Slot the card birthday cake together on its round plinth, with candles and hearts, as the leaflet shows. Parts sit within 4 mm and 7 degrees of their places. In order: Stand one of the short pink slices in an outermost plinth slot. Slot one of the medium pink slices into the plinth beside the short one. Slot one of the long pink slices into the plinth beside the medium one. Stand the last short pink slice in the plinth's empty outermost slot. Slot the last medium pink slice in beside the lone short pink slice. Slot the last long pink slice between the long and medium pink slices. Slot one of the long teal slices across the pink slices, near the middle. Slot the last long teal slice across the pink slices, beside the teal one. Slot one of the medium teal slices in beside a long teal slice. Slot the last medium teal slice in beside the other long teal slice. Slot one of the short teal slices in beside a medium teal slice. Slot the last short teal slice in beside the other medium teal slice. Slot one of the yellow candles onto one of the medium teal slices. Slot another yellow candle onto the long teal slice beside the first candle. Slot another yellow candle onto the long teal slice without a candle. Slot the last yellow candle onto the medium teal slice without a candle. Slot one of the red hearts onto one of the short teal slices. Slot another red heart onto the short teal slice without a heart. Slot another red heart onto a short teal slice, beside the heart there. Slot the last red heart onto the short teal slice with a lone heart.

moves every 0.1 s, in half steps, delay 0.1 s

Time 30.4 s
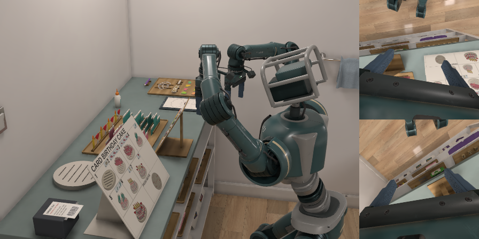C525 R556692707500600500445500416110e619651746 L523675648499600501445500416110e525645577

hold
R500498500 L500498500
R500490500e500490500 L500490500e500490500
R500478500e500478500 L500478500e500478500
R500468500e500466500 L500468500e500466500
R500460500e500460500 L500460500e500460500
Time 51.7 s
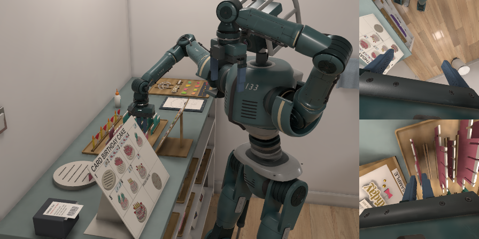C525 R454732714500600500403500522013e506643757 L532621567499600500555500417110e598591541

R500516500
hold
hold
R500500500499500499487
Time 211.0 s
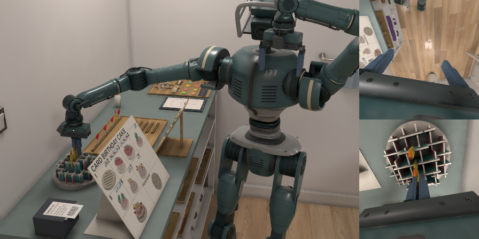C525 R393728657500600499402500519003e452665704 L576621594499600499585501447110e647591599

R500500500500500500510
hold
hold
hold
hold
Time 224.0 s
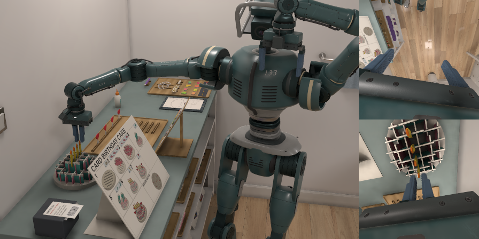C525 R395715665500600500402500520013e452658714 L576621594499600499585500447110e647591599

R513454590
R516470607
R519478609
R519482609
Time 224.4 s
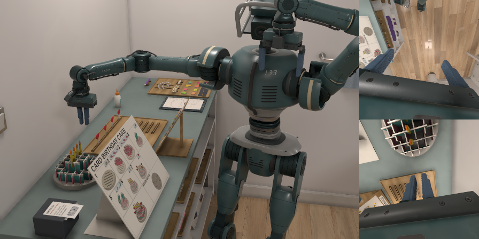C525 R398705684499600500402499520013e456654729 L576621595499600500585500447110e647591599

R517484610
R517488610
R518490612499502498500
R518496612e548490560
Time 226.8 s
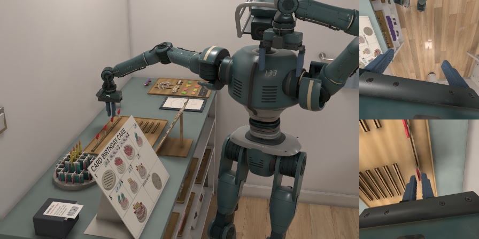C525 R411736768500600500402500522013e481654764 L576621594499600499585500447110e647591599

R502528499
R500530500
R500524500
R500516500
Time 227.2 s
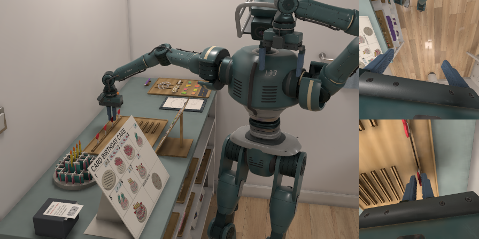C525 R411742768500600499402500522013e480656763 L576621594499600499585501447110e647591599

R500508500
hold
hold
R500500500500500500487
hold
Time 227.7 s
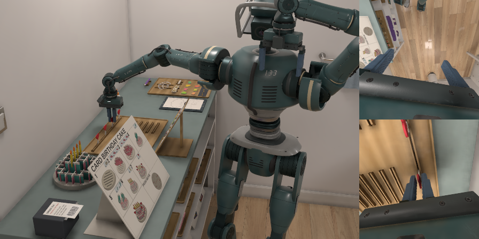C525 R411744768500600499402500522013e479657762 L576621594499600499585501447110e647591599

hold
hold
hold
hold
R500484500
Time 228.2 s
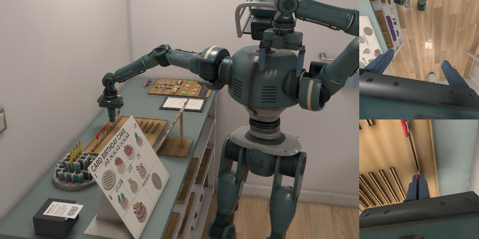C525 R411744768500600499402500522003e479657762 L576621594499600499585500447110e647591599

R500464500
R500442500e520486515
R500424500
R500408500
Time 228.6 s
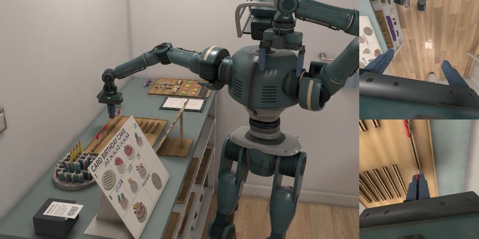C525 R411734768499600499402499522003e483653765 L576621594499600499585500447110e647591599

R500398500
R499392498
R499396492e513474505
R498416464e507482501
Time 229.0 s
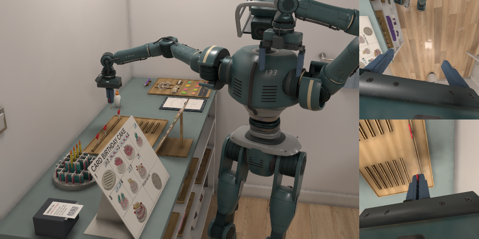C525 R411715768499600499402499522003e486647767 L576621594499600499585500448110e647591599

R495440433e496488495
R491468408
R490490396
R489500389
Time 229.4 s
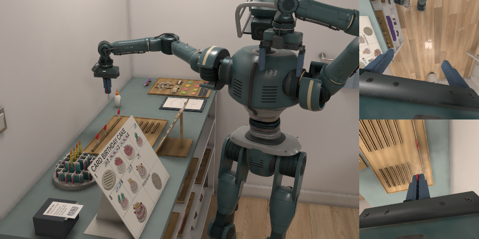C525 R410701756499600500402499522003e485644766 L576621594499600499585501448110e647591599

R490500391
R490500391498498501500e461512471
R491502393e463518470
R489500394
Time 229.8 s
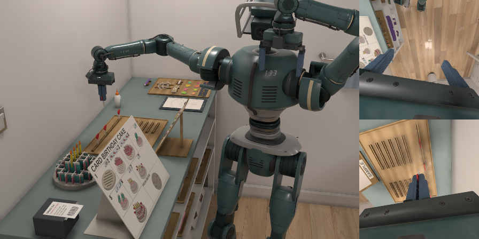C525 R408701732500600500402500521003e478645761 L576621594499600499585500448110e647591599

R489500394
R490502391
R492500390500498500500
R491500393
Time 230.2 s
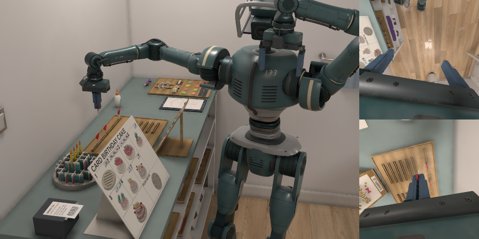C525 R406701706500600499402500521003e466649749 L576621594499600499585500447110e647591599

R491500393
R488502392
R489506394
R492528405498498501500
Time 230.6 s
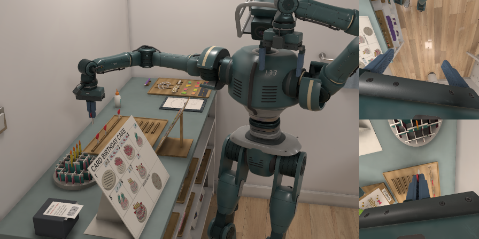C525 R404701685500600499402500520003e459652737 L576621594499600499585500447110e647591599

R494552422
R495578454
R497588484
R499576498
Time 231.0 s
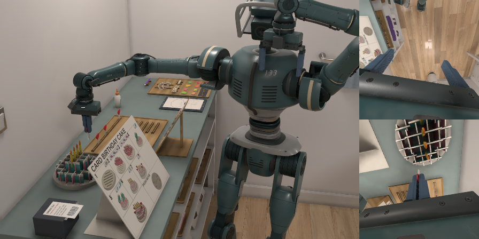C525 R403712669500600499402500519003e454657725 L576621594499600499585501447110e647591599

R500554500
R500530500
R501516502
R501510502
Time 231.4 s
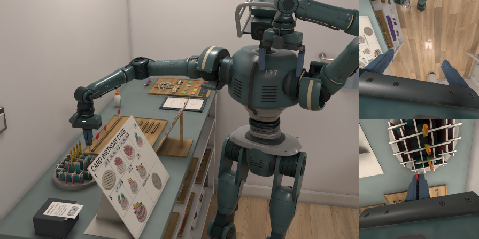C525 R403724668500600498402500520003e454660724 L576621594499600499585501447110e647591599

R501508502
R500506500
hold
hold
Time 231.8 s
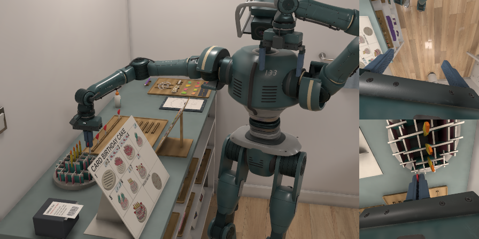C525 R403726668500600498402500520003e454660724 L576621594499600499585501447110e647591599

hold
R499508503502500499500e498496494
R497518503504500500500
R499520503
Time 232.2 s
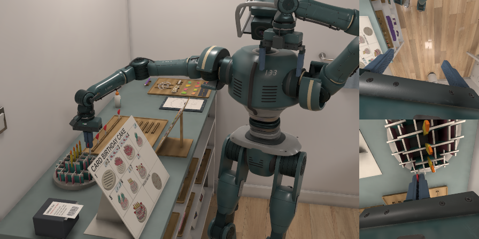C525 R403727669500600500402500520003e454660723 L576621594499600499585500447110e647591599

R501518502
R500516500
R500516500
R500516500
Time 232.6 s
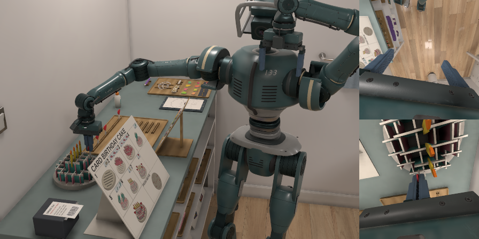C525 R403732669500600501402500520003e454661722 L576621594499600499585500447110e647591599

R500516500
R500520500
R500526500
hold
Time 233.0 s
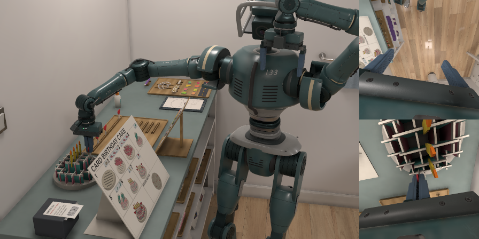C525 R403732669499600500402499520003e454661722 L577621595499600499585501447110e648591599

R499528503
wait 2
R501520502
R501512502
R501506502
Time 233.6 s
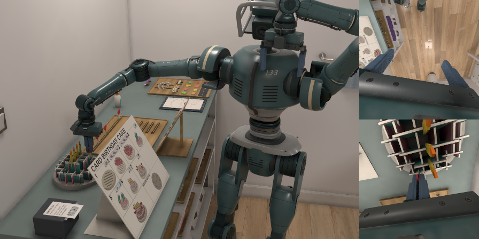C525 R403732669499600500402499520003e454661722 L577621594499600499585501448110e648591599

R501500502
hold
R500500500
hold
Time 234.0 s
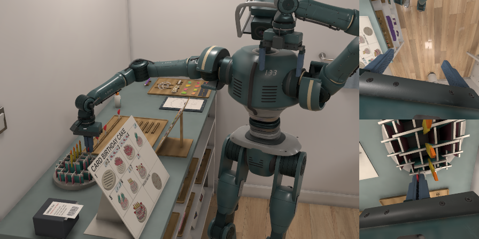C525 R403732669500600500402500520003e454661722 L576621594499600500585500448110e647591599

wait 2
R500502500
R500504500
R500508500
hold
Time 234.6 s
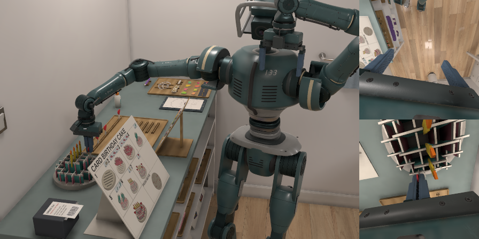C525 R403732669500600500402500520003e454661722 L576621594499600499585501447110e647591599

hold
R500510500
hold
R499508503
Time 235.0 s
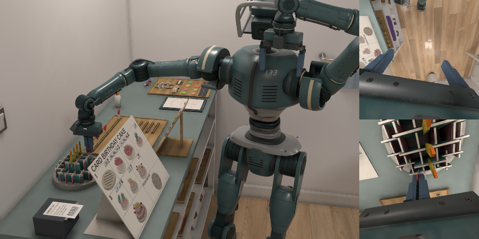C525 R403732669499600500402499520003e454661722 L577621594499600499585501447110e647591599

hold
R502508504
R503508501
hold
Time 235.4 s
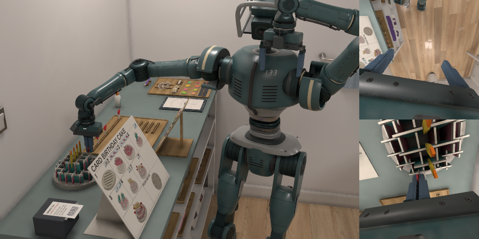C525 R403732669499600500402499520003e454661722 L577621594499600499585501447110e647591599

R502510499
R499508498
hold
hold
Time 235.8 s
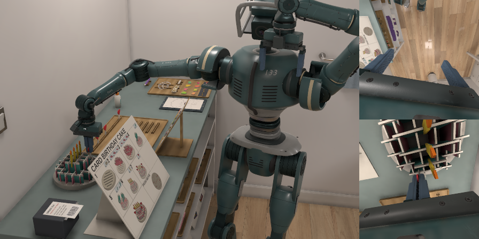C525 R403732669499600500402499520003e454661722 L577621594499600499585501447110e647591599

R497510499
R496508502
hold
R497508503
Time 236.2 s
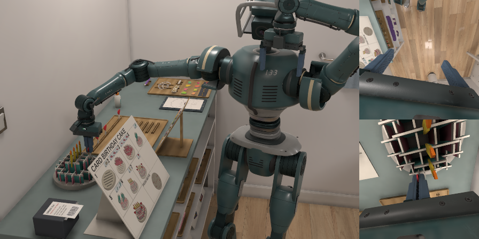C525 R403732669500600500402500519003e454661721 L577621594499600499585501447110e647591599

R498508505
hold
R499508507
R501508506
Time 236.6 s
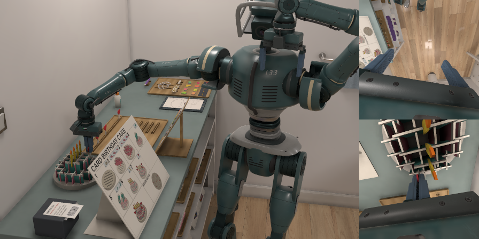C525 R403732669500600500402500519003e454661722 L577621594499600499585501448110e647591599

R502508504
R503510503
R503508501
R504508500
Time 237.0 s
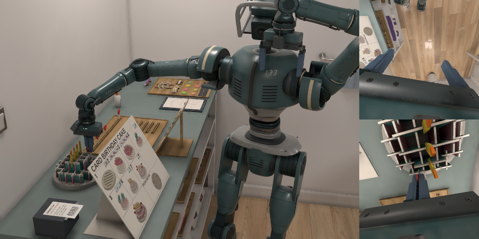C525 R403732669499600500402499520003e454661723 L577621594499600499585501447110e647591599

R506510499
R506510498
R503508497
R502508495
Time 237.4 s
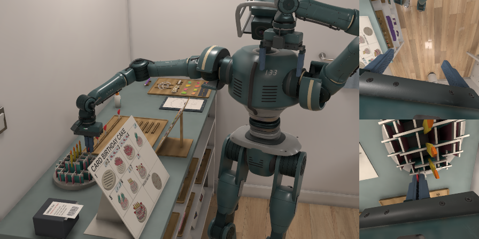C525 R403732669499600500402499520003e454661723 L577621595499600499585501447110e647591599

hold
R502508495499500498500
R499508494
hold
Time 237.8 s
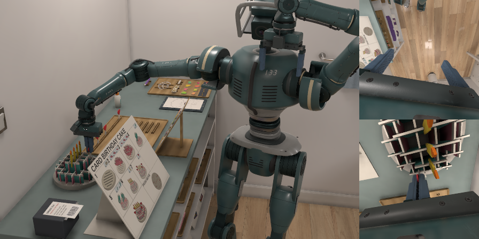C525 R403732669499600501402499520003e454661722 L577621595499600499585501447110e647591599

R498508494
hold
R499502498
R499504498500500500500
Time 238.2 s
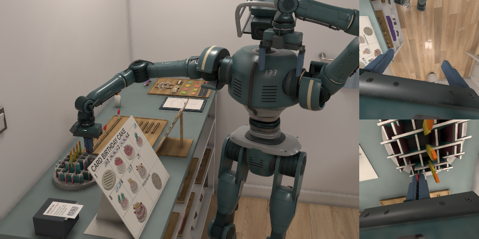C525 R403733668500600501402500520003e454662721 L576621595499600499585500447110e647591599

R500506500
R500506500
R500506500
R500506500
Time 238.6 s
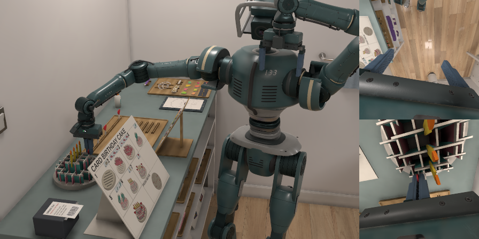C525 R403734668500600501402500520003e454662721 L576621594499600499585500448110e647591599

R500508500502500499500
R500508500
R500508500
R500510500
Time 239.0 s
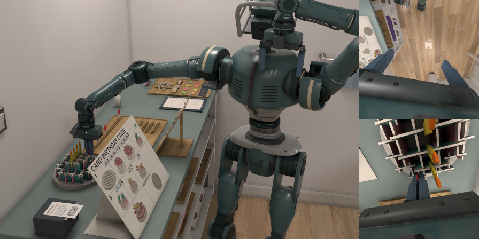C525 R403735668500600502402500520003e454662720 L576621594499600499585501447110e647591599

hold
R501512502
R501510502
hold
R501508502502500499500
hold
R498502501500500500500
hold
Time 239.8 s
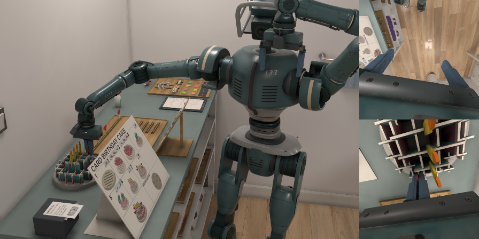C525 R403735668500600501402500520003e454663720 L576621594499600500585501448110e647591599

hold
R500502500
hold
R500502500500500500510
hold
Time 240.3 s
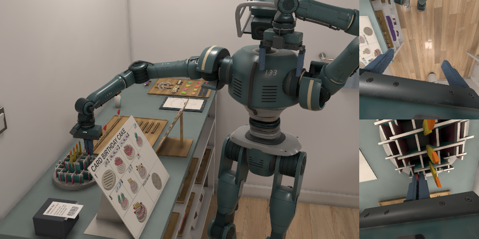C525 R402735668500600501402500520003e454662720 L576621594499600499585501447110e647591599

hold
hold
R500486500
R500462500
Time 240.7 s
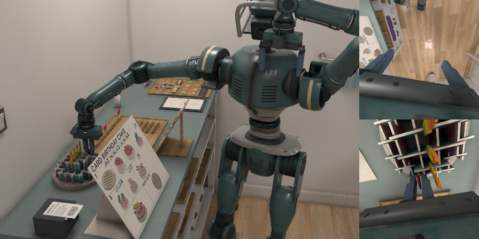C525 R403735668500600501402500520013e454663720 L576621594499600499585500447110e647591599

R499434498
R500410500
R502398510
R503398527
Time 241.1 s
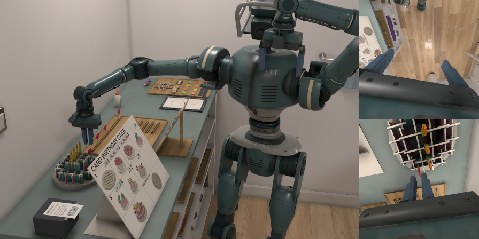C525 R402719668500600501402500520013e454659722 L576621594499600499585500447110e647591599

R505412552
R510434578
R512448597
R513452601499502498500
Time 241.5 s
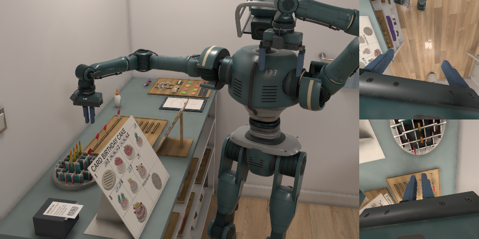C525 R404702682499600501402499520013e457654732 L576621594499600500585500447110e647591599

R512452599
R512452599
R512456604
R513464606e540490552
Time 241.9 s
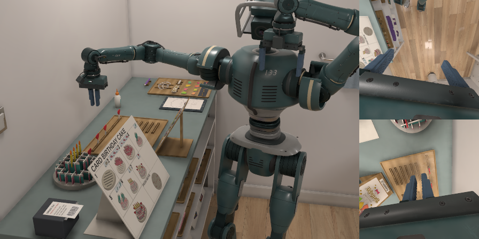C525 R407692704500600501402500521013e465649747 L576621594499600500585501447110e647591599

R514474607
R513482610
R513492610500502500500
R514500612
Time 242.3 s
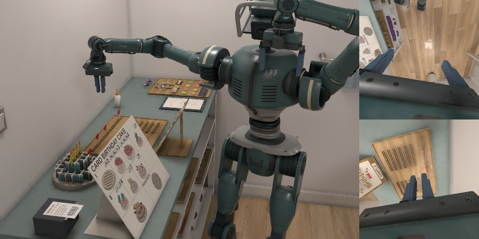C525 R410686730500600501402500521013e477645760 L576621594499600500585500447110e648591599

R515512609e544498536
R514522607e541504530
R513532606e534502524
R513538606e533504521
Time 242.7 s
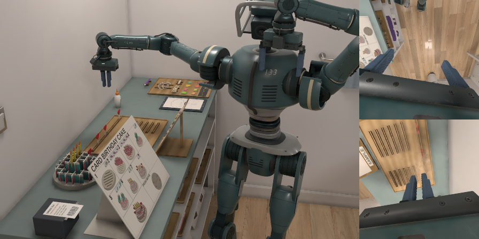C525 R412690751500600500402500521013e484645766 L576621594499600500585501448110e648591599

R511544602e524506516
R511548602500502500500e518514512
R512548599
R512550599
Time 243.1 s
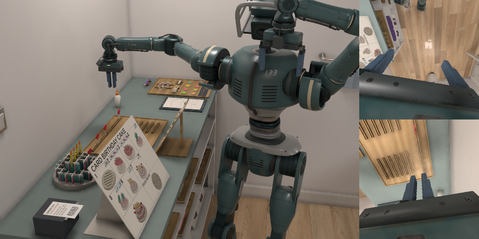C525 R415700773500600500402500522013e490647769 L576621594499600499585501447110e647591599

R512562588
R509578570
R504594544
R502604521e485550491
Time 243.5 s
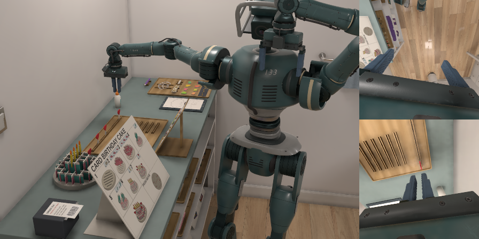C525 R417715790500600500403500522013e489651769 L576621594499600499585501447110e648591599

R502594504
R500574500
R500548500
R500526500
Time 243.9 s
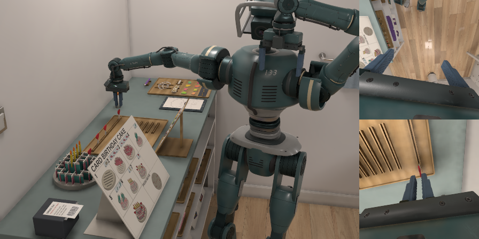C525 R417733792500600500403500522013e486660767 L576621594499600500585501447110e647591599

R500512500
hold
hold
hold
R498510501499500498500
